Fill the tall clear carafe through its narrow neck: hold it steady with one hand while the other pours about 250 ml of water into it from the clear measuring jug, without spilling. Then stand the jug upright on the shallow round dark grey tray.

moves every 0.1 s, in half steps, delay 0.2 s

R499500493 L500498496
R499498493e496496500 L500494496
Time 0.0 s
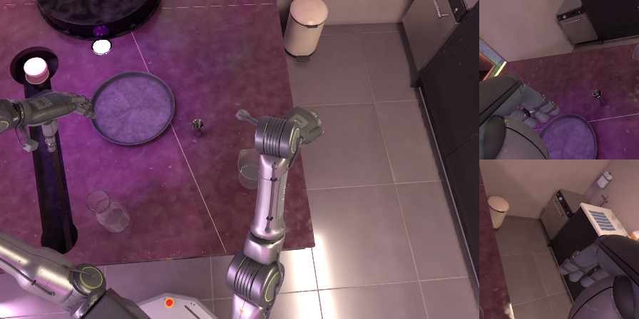C568 R542729357500600500564500577114t518487647i525624648m505625649r485625645l467623622e521730272 L400744369500600500436500423114t518513647i525376648m505376649r485375645l467377622e325740312

R499488493e499490502 L500486496e502490504
R499476493e501480503 L500472496e501476505
R500462491e497462501 L500460496e501464505
R500500491e518518517 L500498496e496508519
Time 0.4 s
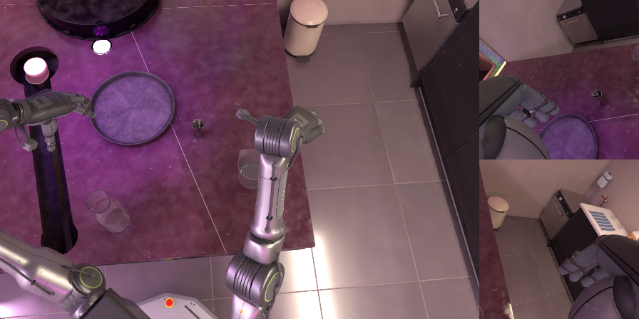C568 R542728357500600500564500577114t518487647i525624648m505625649r485625645l467623622e520730272 L400743369500600500436500423114t518513647i525376648m505376649r485375645l467377622e325739312

Re496514500 Le501516505
hold
hold
hold
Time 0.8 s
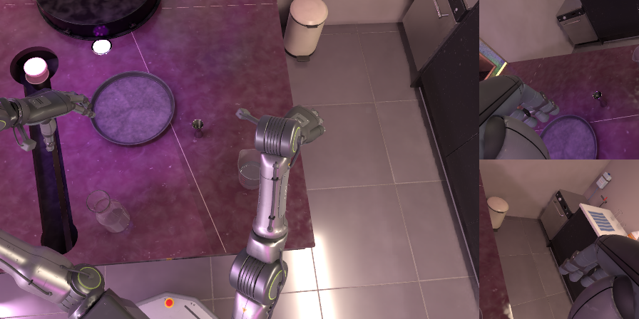C568 R542728357500600500564500577114t518487647i525624648m505625649r485625645l467623622e523730273 L400743369500600500435500424114t518513647i525376648m505375649r485375645l467377622e325738313

R503500490
R525514493501498505500
R549526495503496511500
R577538493503496515500
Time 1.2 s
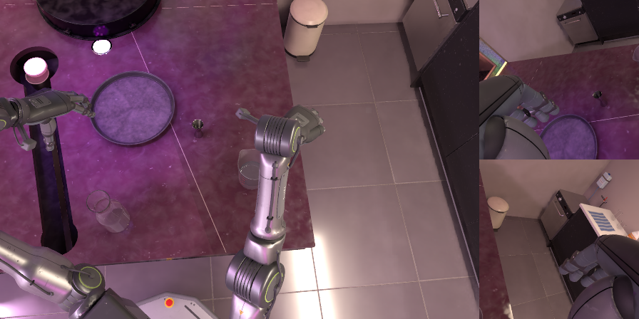C568 R542727357500600500564500577114t518487647i525624648m505625649r485625645l467623622e520728272 L400742368500600500436500423114t518513647i525376648m505375649r485375645l467377622e325738312

R594544493504496518500
R588542490504496518500 L501496494
R572534490504496516500
R542520491503496511500
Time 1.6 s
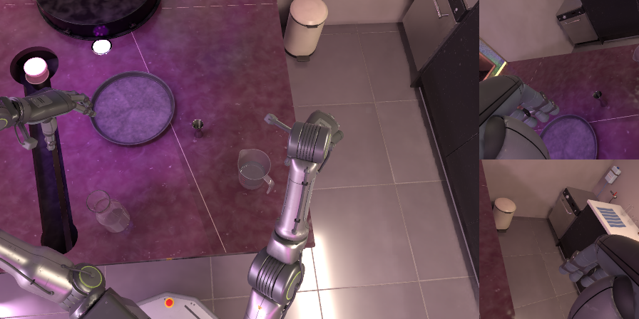C568 R554733357492600501562504578114t518487647i525624648m505625649r485625645l467623622e533735273 L400743369500600500436500423114t518513647i525376648m505375649r485375645l467377622e325738312

R519508495
hold
hold
hold
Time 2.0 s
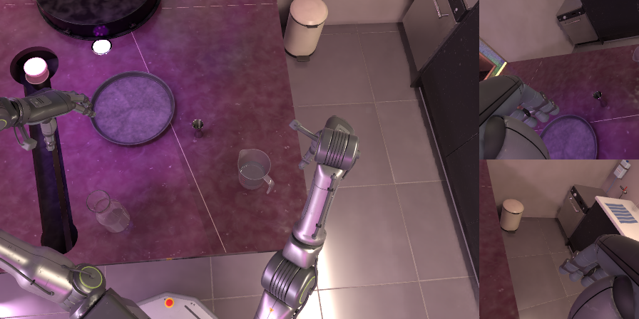C568 R563738357484599502560508580114t518487647i525624648m505625649r485625645l467623622e541738272 L400742369500600500436500423114t518513647i525376648m505375649r485375645l467377622e325738312

R502500492
hold
R499498493 L500494496
R497488494e496486500 L500486496e503488502
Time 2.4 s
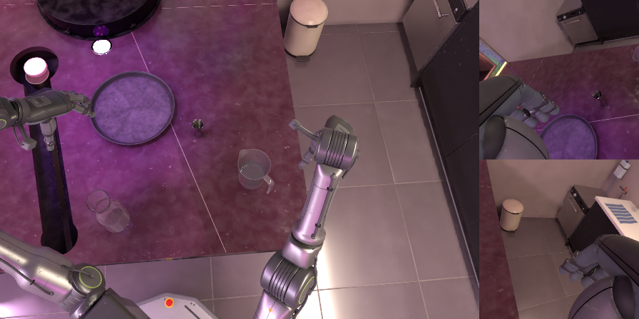C568 R563738357484599502560508580114t518487647i525624648m505625649r485625645l467623622e541738272 L400742369500600500436500423114t518513647i525376648m505375649r485375645l467377622e325738312

R497474494e496472500 L500474496e502476504
R499460493e496458500 L500460496e501462505
R499450493e487436495 L500448496e504448498
R501440494e471412486 L500438496e509436489
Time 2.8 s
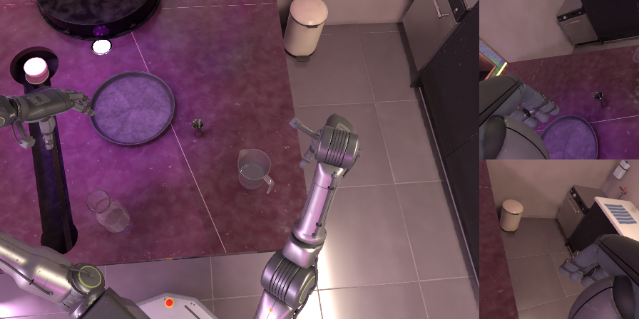C568 R563736357484599502560508580114t518487647i525624648m505625649r485625645l467623622e541736272 L400740369500600500436500423114t518513647i525376648m505375649r485375645l467377622e325736311

R499440493e471412486 L500438496e508436491
R498444492e482428492 L499442495e505442496
R499450493e490442497 L500448496e503448502
R500454496e501458505 L501452498e501454507
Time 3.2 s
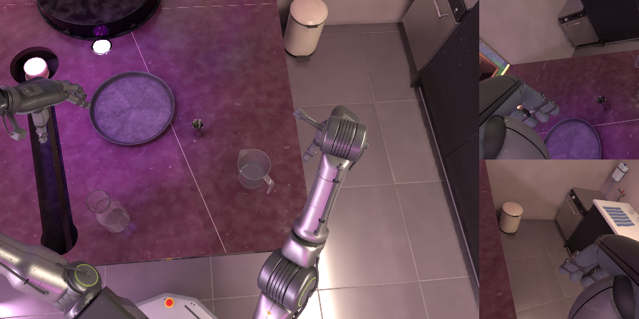C568 R563724357484599502560508580114t518487647i525624648m505625649r485625645l467623622e537722270 L400729369500600500436500423114t518513647i525376648m505375649r485375645l467377622e326725310

R500454496e502458504 L501452498e501454507
R501452494e499452502 L500450496e501452505
R499450493e492444498 L501448494e502448501
R499448490e494444499 L499446493e502448501
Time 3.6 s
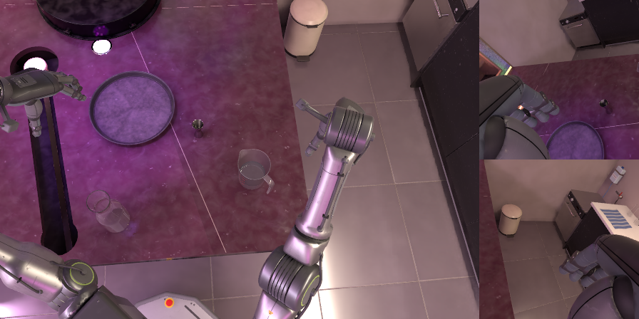C568 R563716357484599502560508580114t518487647i525624648m505625649r485625645l467623622e537714270 L400721369500600500436500423114t518513647i525376648m505375649r485375645l467377622e326716310

R497450489e501456503 L499448495e501450505
R498450492e497452501 L500448496e502450504
R499454493e500456504 L502450497e501452505
R499452495e494446499 L502448497e502448504
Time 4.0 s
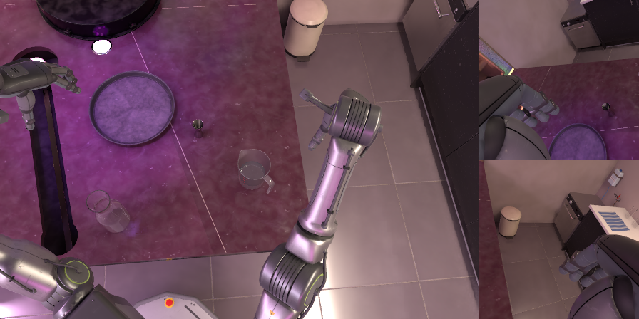C568 R563706357485599502560507580114t518487647i525624648m505625649r485625645l467623622e537704269 L400711369500600500436500423114t518513647i525376648m505375649r485375645l467377622e326707309

R499452493e501454503 L500450496e501452505
R498456492e514474512 L499454495e498460512
R499468490e526498519 L499466495e494474522
Re517504514 Le497486517
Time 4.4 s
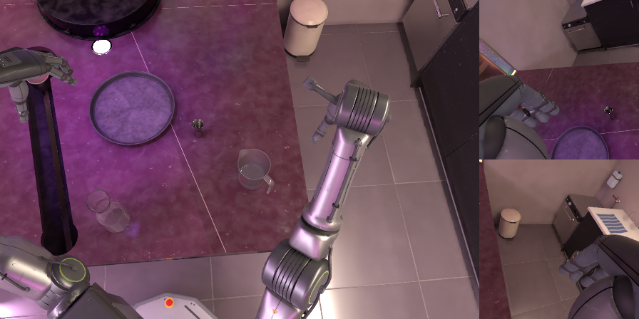C568 R563697357484599502560508580114t518487647i525624648m505625649r485625645l467623622e537695269 L400702369500600500436500423114t518513647i525376648m505375649r485375645l467377622e326698310

hold
hold
hold
L498494492
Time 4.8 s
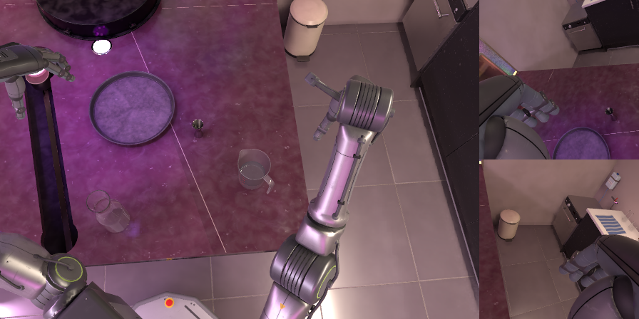C568 R563695357485599503560507580114t518487647i525624648m505625649r485625645l467623622e541696272 L400700369500600500436500423114t518513647i525376648m505375649r485375645l467377622e325695312

hold
Lt500499500i500501500m500501500r500501500l500501500
R501500494 L505506499498506499500t500496501i500504501m500505500r500505500l500503502
L512516502495514497500t500493501i500507501m500508500r500508500l500505503
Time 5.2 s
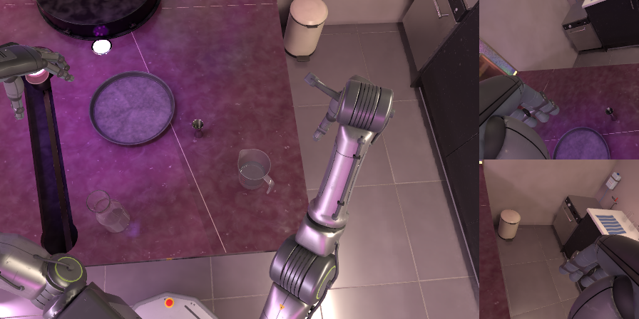C568 R563694357485599503560507580114t518487647i525624648m505625649r485625645l467623622e541696272 L400699369500600500436500423114t518513647i525376648m505375649r485375645l467377622e325695312

L521534507488524493500t500490501i500509501m500510500r500510500l500507504
L528546511484532491500t500489500i500511500m500510500r500510500l501507503
L534558513481536489500t500494501i500501500m500501500r500505500
L537564512480538491500t500501499m500501500r500501500l500499500
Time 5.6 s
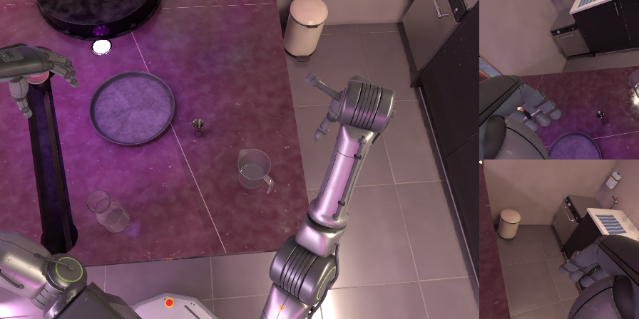C568 R563695357484599502560508580114t518487647i525624648m505625649r485625645l467623622e541695272 L403703370502600495428498430101t518503648i525385650m505385649r485384645l467384626e325698316

L536570509478538490500t500500499i500499500m500503500r500502500l500500501e515564575
L534572508478536490500t500498499l500502501e514556565
L528564504481530489500l500501501e518574574
L521552503483522493500i500503499l500502501e521582576
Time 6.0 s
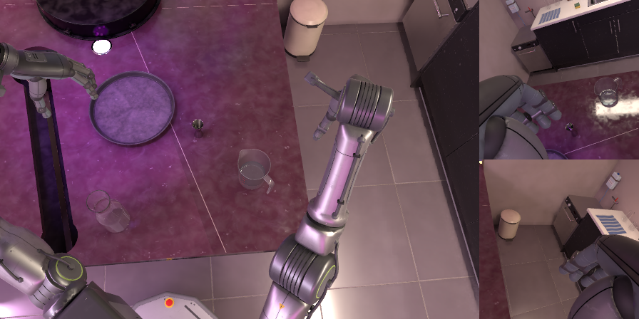C568 R563695357485599502560507580114t518487647i525624648m505625649r485625645l467623622e541695272 L409715372506598481414495450095t518500648i525387650m505389649r485389645l467385627e327708328

L516540500488518493500t500498501i500500499e521574565
L514536499489514496500t500499501i500502500
L514540496489516496500i500501500
L518558496483520493500
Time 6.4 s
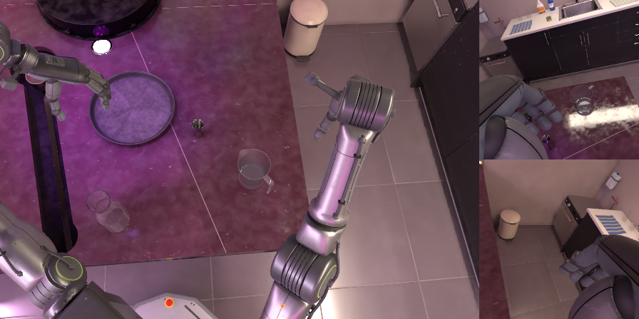C568 R563694357485599503560507580114t518487647i525624648m505625649r485625645l467623622e541696272 L414724373507596471408495462090t518498648i525390649m505391649r485390645l467388628e330720341

L523582497478526490500
L523602499472528489500
L519612499468528487500
L509622496465522489500
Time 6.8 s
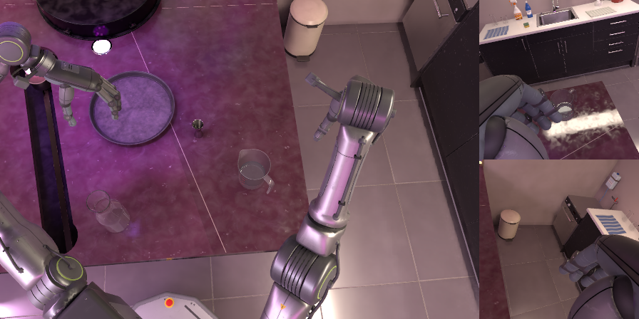C568 R563694357484599503560507580114t518487647i525624648m505625649r485625645l467623622e541696272 L418736373506591459403496477089t518497649i525391649m505391649r485390645l467389628e332729346

L498628492465516494500
L487630486465512496500
L479628481466508499500
L473626475466504499500
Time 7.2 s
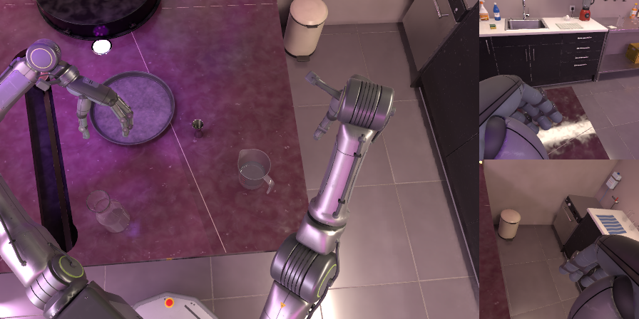C568 R563695358484599502560508580114t518487647i525624648m505625649r485625645l467623622e541695272 L419758373505579439400499491089t518497649i525391649m505391649r485390645l467389628e333746352

L467626470465502501500
L462624462464500498500
L457620457464500498500
L454616451465498496500
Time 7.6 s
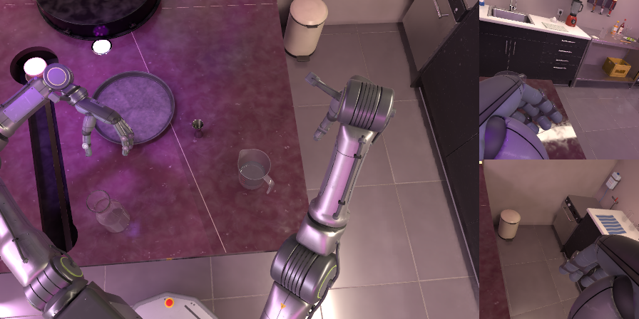C568 R563694357484599502560507580114t518487647i525624648m505625649r485625645l467623622e541696272 L415778369503565424400498494089t518497649i525391649m505391649r485390645l467389628e330762350

L454610447468498496500
L460590449472496496500
L468566459480496495500
L480536475489498499500
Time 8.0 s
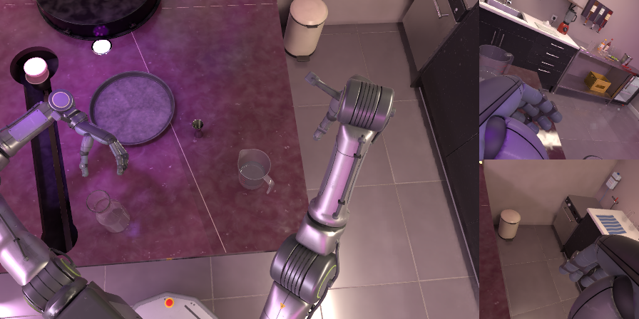C568 R563694357484599502560508580114t518487647i525624648m505625649r485625645l467623622e541695272 L406801359506544411400499493089t518497649i525391649m505391649r485390645l467389628e325776343

hold
L499502495
hold
L500496496500500500500
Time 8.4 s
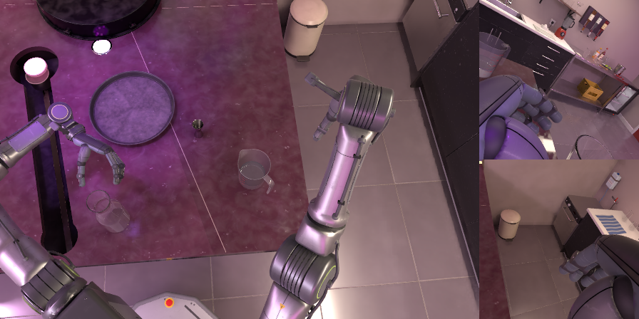C568 R563694357484599502560507580114t518487647i525624648m505625649r485625645l467623622e541695272 L403808355508537408400500492089t518497649i525391649m505391649r485390645l467389628e322783337

L500496496
L499498493t500501499i500502500m500502500r500502500l500501501
L500510479t500498499i500506500m500505500r500505500l500504502
L503522463t500497500m500505500r500505500l500503501
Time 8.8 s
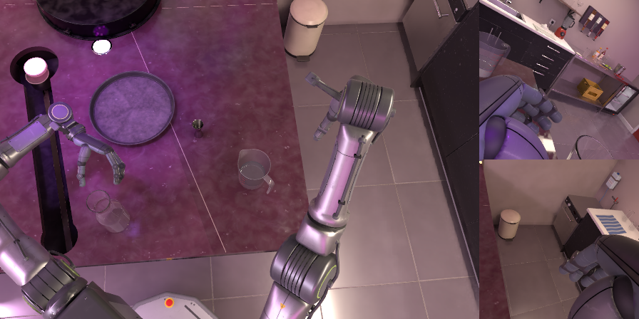C568 R563694357484599502560508580114t518487647i525624648m505625649r485625645l467623622e541695272 L403808355508537408400500492089t518497649i525391649m505391649r485390645l467389628e322783337

L503532446t499494500i500506500m500505500r500505500l500505501
L503536437t499494500i500506500m500505500r500505500l500504500
L503538435i500505500m500505500r500505500l500502500
L503536437t500495500i500505500m500505500r500505500l499499499
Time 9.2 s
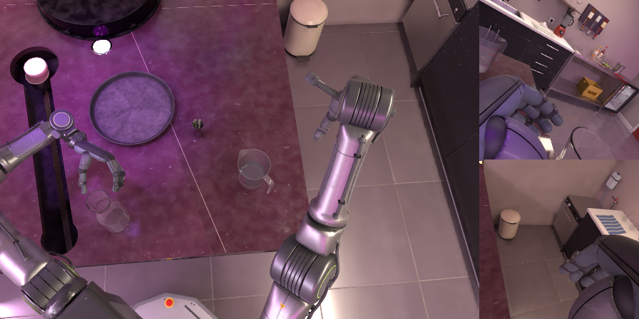C568 R563694357484599502560508580114t518487647i525624648m505625649r485625645l467623622e541695272 L403812349508537408400500492078t518493648i525398649m505397649r485396645l468397631e320783335

L503530446t500495500i500505500m500505500r500505500l499497498
L502524460t500495500i500505500m500505500r500505500l499496498
L502512476t500495500i500505500m500505500r500505500l499496498
Lt500496500i500505500m500505500r500505500l499491498
